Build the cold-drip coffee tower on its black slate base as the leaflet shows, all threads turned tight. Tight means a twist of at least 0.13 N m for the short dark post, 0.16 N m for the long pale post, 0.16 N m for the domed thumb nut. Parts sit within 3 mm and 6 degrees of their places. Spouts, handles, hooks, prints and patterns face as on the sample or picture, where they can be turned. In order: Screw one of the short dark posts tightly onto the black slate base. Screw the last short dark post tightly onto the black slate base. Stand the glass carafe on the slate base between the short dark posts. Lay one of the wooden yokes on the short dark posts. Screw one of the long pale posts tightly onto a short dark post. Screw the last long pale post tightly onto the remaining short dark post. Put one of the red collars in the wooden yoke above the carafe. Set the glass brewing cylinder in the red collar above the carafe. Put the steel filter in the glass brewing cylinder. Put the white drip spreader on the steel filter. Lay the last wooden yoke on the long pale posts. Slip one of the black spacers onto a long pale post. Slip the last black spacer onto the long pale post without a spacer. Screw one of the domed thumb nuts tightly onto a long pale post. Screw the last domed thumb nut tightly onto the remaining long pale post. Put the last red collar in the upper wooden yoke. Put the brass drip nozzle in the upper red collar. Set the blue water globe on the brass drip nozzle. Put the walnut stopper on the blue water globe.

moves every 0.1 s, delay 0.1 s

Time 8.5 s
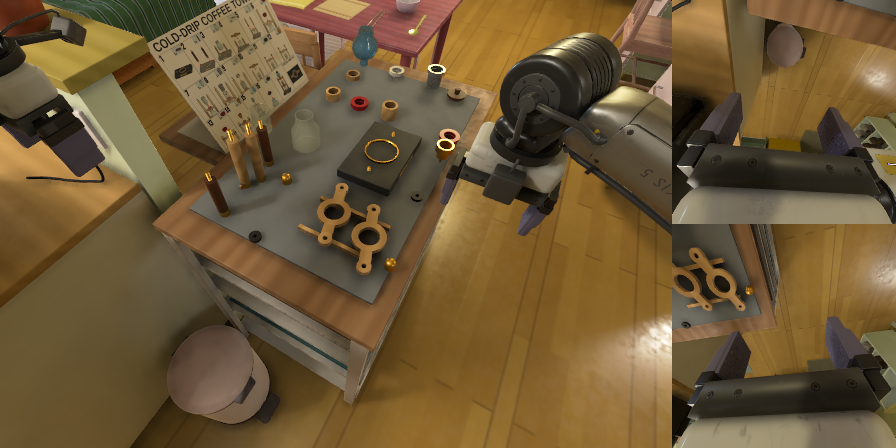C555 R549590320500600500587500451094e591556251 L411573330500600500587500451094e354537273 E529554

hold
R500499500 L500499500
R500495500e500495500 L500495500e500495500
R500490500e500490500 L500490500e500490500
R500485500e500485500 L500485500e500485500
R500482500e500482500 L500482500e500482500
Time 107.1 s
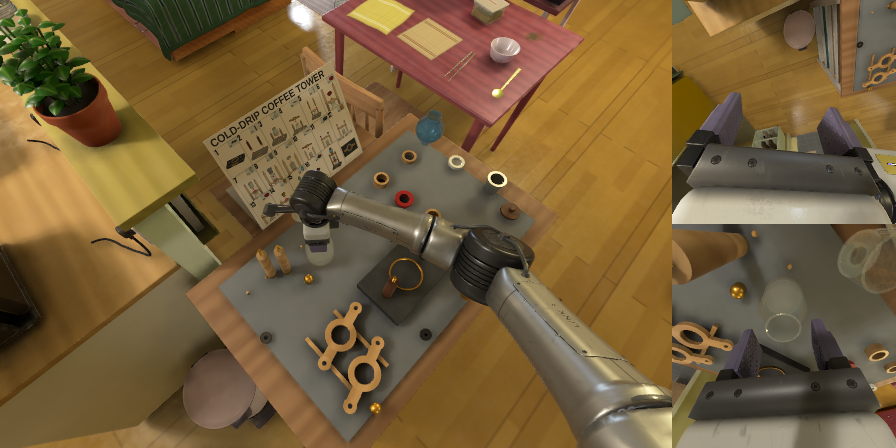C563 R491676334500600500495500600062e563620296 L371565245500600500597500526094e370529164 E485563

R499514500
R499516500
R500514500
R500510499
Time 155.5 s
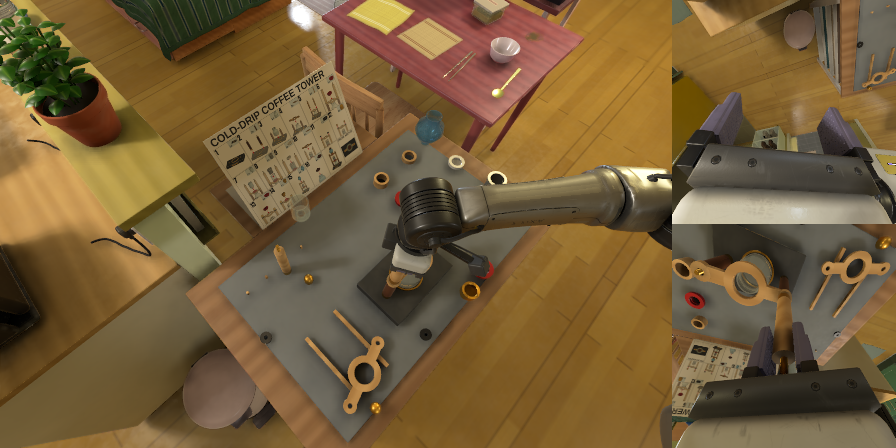C563 R533638304500600500462500407023e614581300 L371565245500600500597500526094e370529164 E485563

R500500500500557500500e501506498
R500500500500557500500
R500500501500556500500
R500500501500556500500
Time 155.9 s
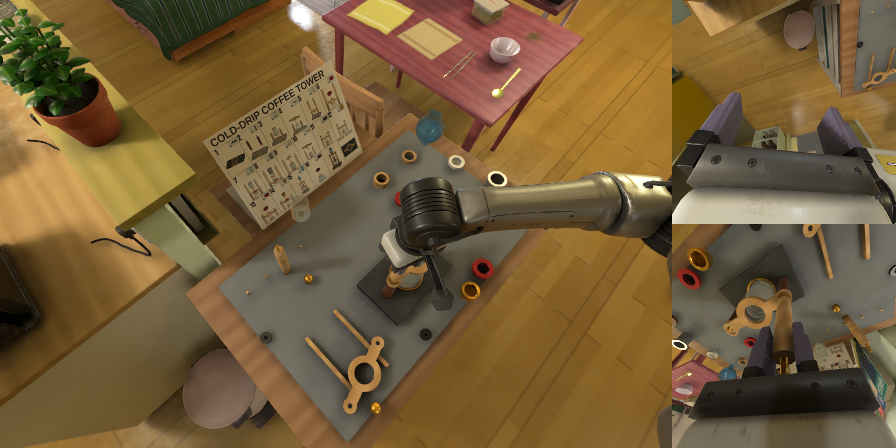C563 R533638304500600500406500466023e614584299 L371565245500600500597500526094e370529164 E485563

R500500501500557500500e500506498
R500500501500557500500
R500500500500557500500
R500500499500557500500
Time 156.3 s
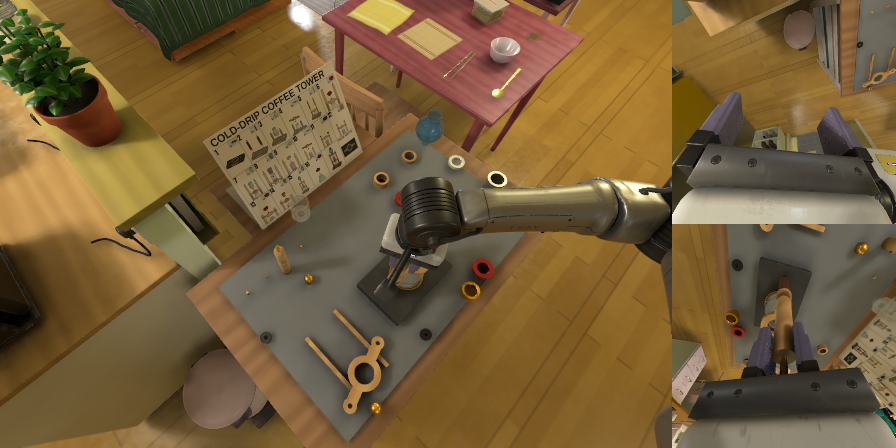C563 R533638304500600500411500546024e614588298 L371565245500600500597500526094e370529164 E485563

R499500500500554500500
R500500500500534500500
R500500500500513500500
R500500501500503500500
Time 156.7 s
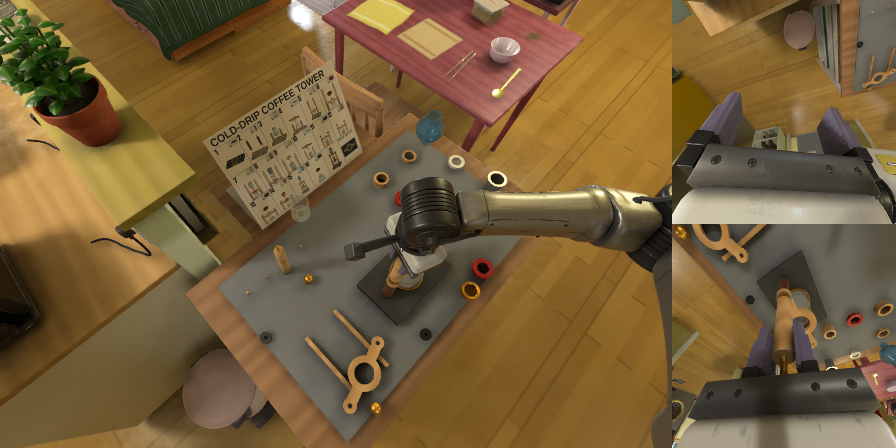C563 R533638304500600500461500592024e614592297 L371565245500600500597500526094e370529164 E485563

hold
hold
R500500500500501500500
R500500500500503500500
R500500500500504500500
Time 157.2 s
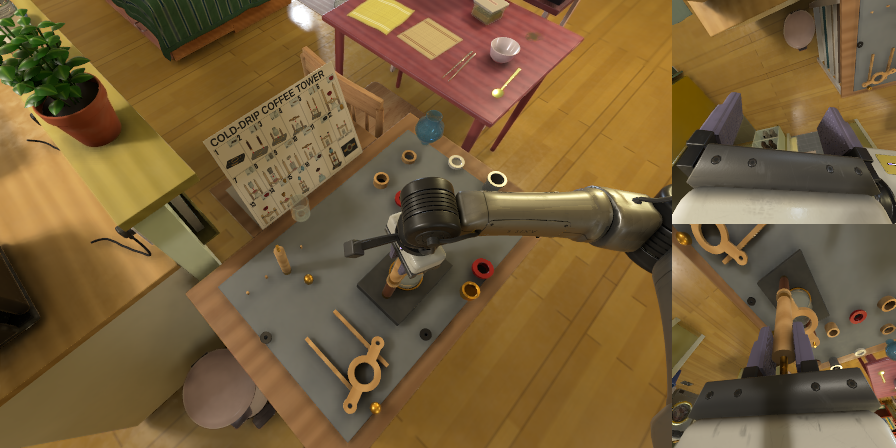C563 R533638304500600500463500593023e614592297 L371565245500600500597500526094e370529164 E485563

R500500500500505500500e500497501
R500500500500506500500
hold
R500500500500502500500
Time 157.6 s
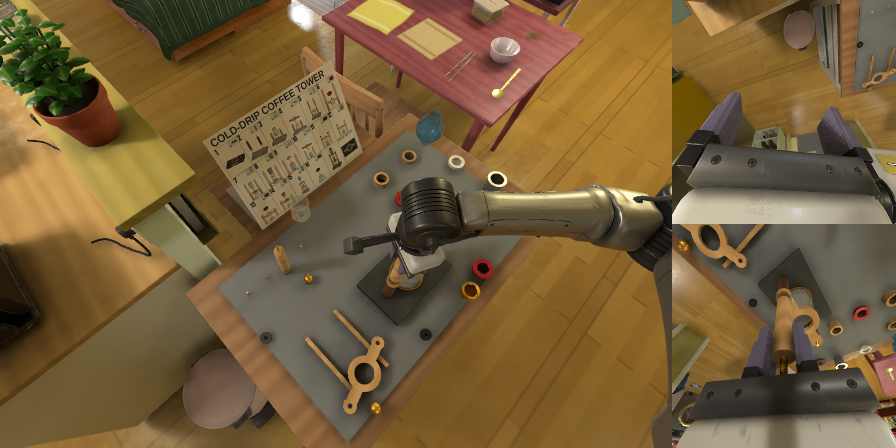C563 R533638304500600500469500595023e614591297 L371565245500600500597500526094e370529164 E485563

hold
hold
R500500500500501500510
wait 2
R500500500500500500500
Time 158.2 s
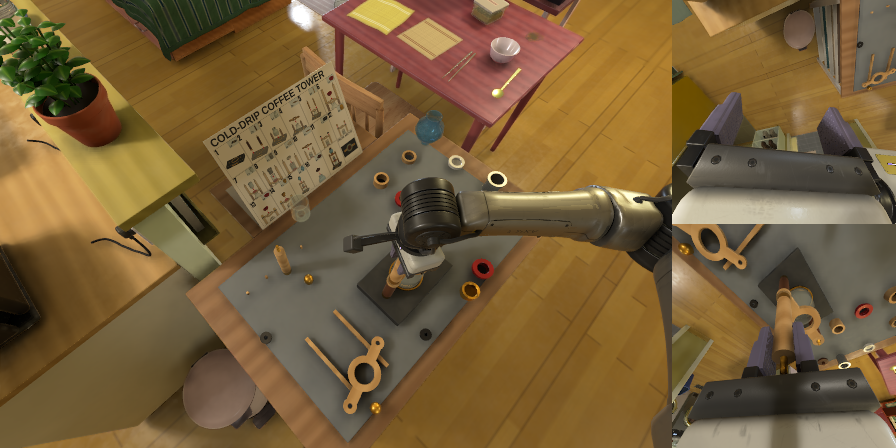C563 R533638304500600500471500596023e614591297 L371565245500600500597500526094e370529164 E485563

hold
hold
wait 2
R500501500500477500496
R499501500500458500482
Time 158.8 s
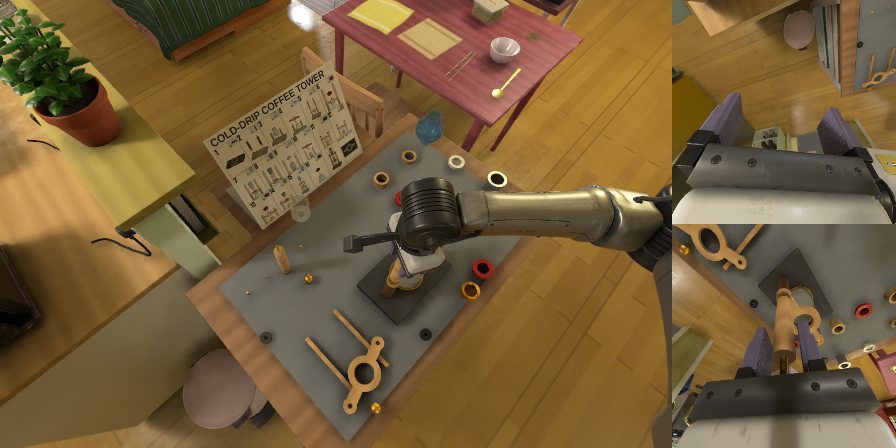C563 R533638304500600500471500596033e614591297 L371565245500600500597500526094e370529164 E485563

R500500500500468500500
R500500500500488500500
R500500500
hold
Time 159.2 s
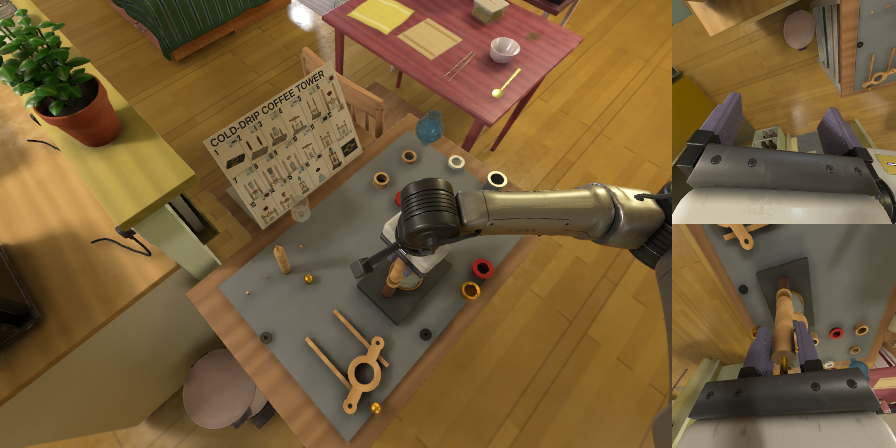C563 R533639304500600500435500576024e614590297 L371565245500600500597500526094e370529164 E485563

hold
R500500500500502500500
R500500500500512500500
R500500500500523500500
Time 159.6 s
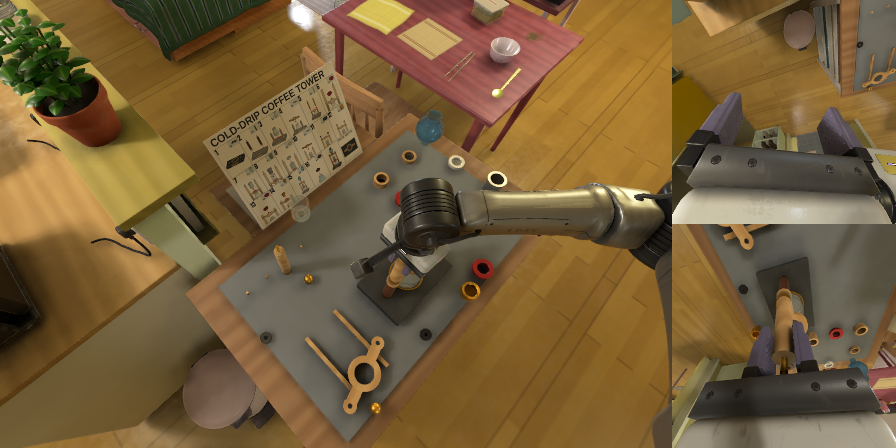C563 R533639304500600500435500576023e614590297 L371565245500600500597500526094e370529164 E485563

R500500500500528500500e500503499
R500500500500527500500
R500500500500517500500
R500500500500507500500
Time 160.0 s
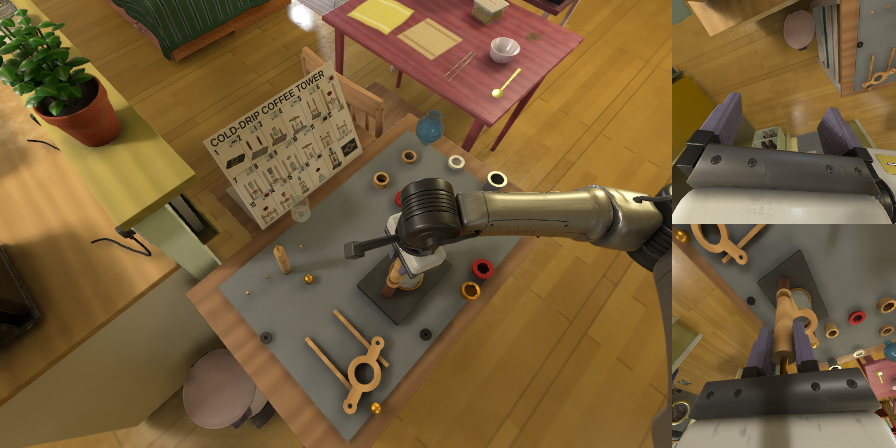C563 R533639304500600500466500594024e614591297 L371565245500600500597500526094e370529164 E485563

hold
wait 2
R500500500500500500490
R500500500500502500500
R500500500500504500500
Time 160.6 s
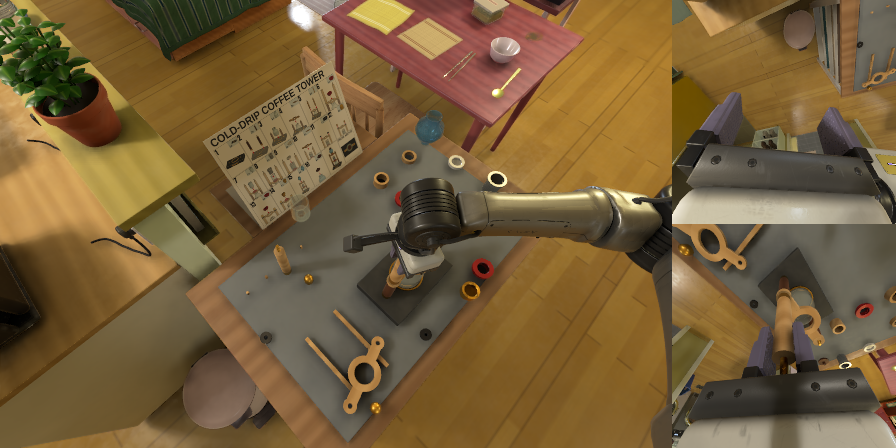C563 R533639304500600500471500596023e614592297 L371565245500600500597500526094e370529164 E485563

R500500500500506500500
R500500500500506500500
R500500500500504500500
hold
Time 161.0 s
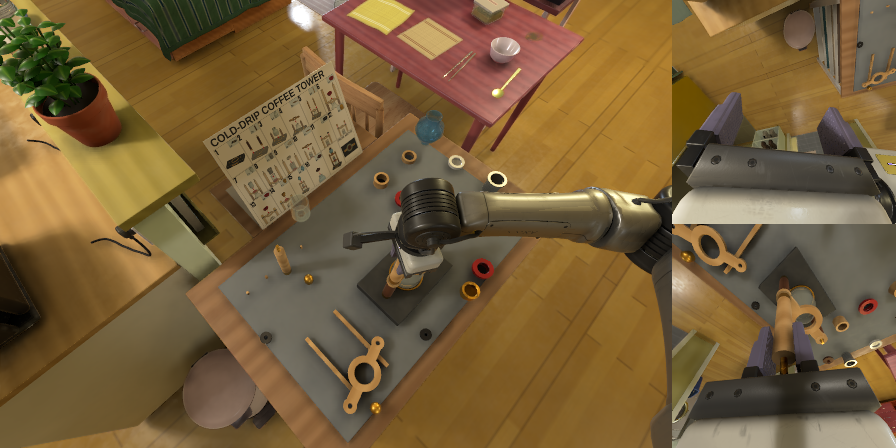C563 R533639304500600500477500597023e614592297 L371565245500600500597500526094e370529164 E485563

hold
hold
hold
R500500500500501500510
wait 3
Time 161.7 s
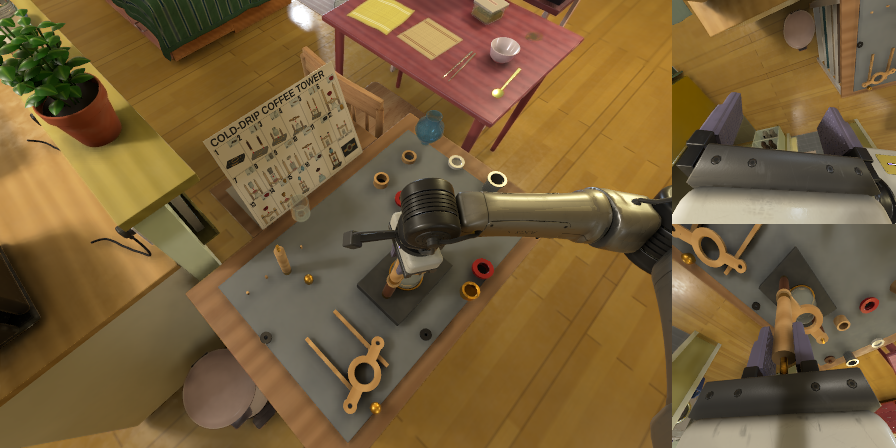C563 R533639304500600500479500598027e614592296 L371565245500600500597500526094e370529164 E485563

hold
hold
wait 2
R500494500
R500487500
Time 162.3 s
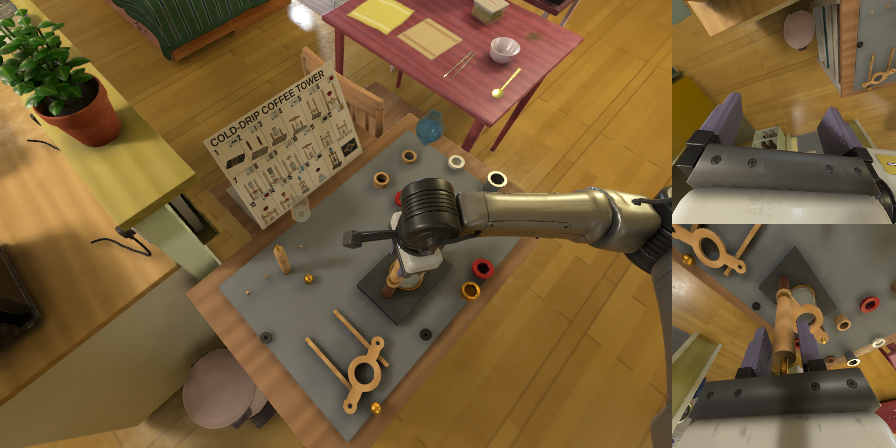C563 R533638304500600500479500598033e614592297 L371565245500600500597500526094e370529164 E485563

R500477500
R499468501500500500507
R498462502e497481508
R496464504e495481509
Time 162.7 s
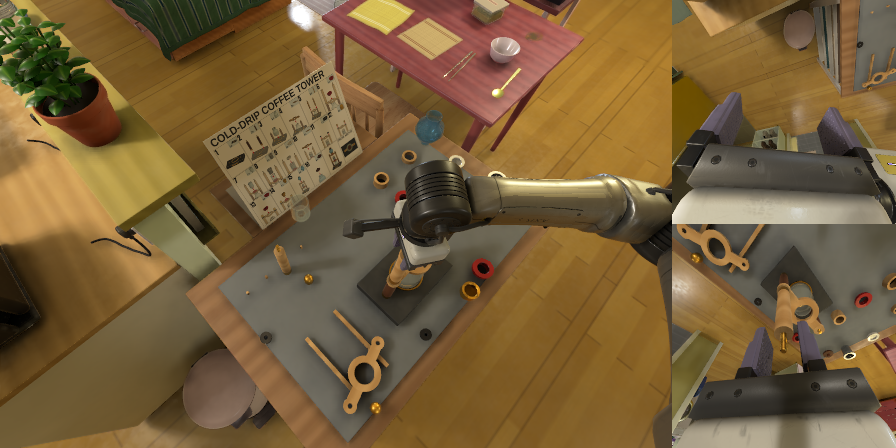C563 R533627304500600500479500598033e614589298 L371565245500600500597500526094e370529164 E485563

R489475510e488487511
R481489517500501500500
R473505525
R467517530500501500500
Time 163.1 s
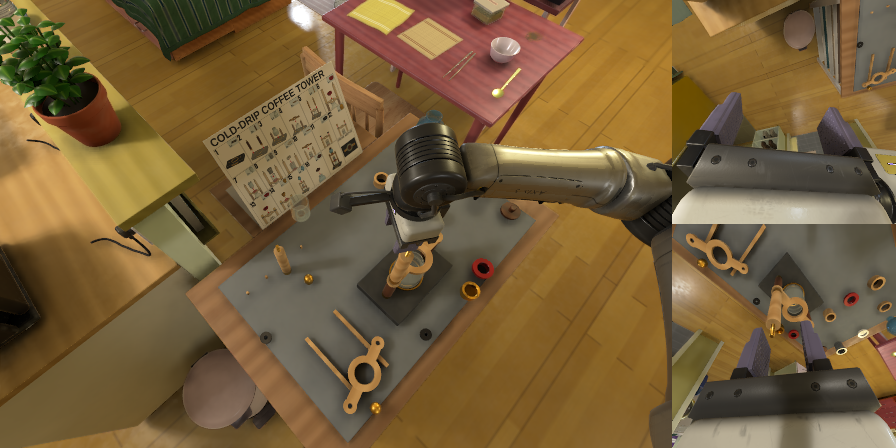C563 R527618310500600500480500598040e609583303 L371565245500600500597500526094e370529164 E485563

R461527530500502500500
R457532527500502500500
R454535521
R452536514501501500500
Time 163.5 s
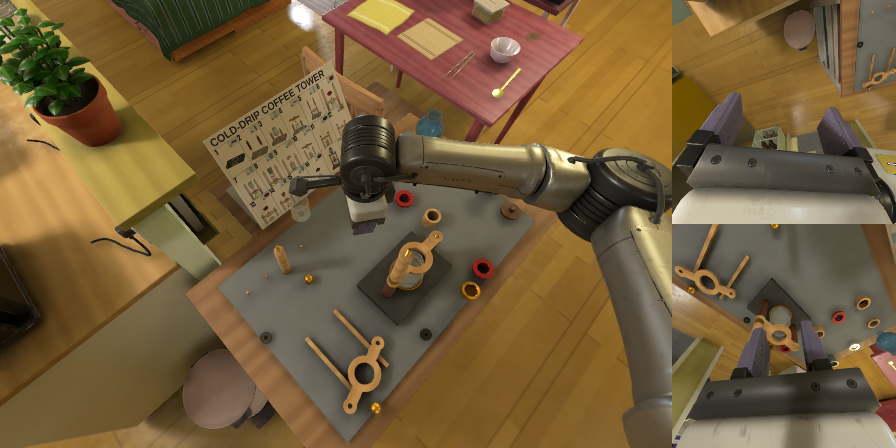C563 R510630322500600499482501598040e593588308 L371565245500600500597500526094e370529164 E485563

R450536507501502500500
R448535502
R448534498501502500500
R450533495
